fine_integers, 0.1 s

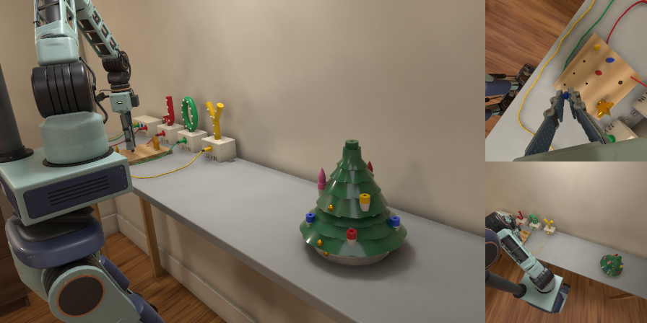R 316 422 75, 1 1 -100, 59 81 1, 12. Base. Camera -198 -901 438, 57 76 -32, 78 -62 -8
31633,42190,7455,9653,29861,110,1233,0,0,0

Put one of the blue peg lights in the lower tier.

32608,36785,8255,9650,29863,-6,851,-6,1,0
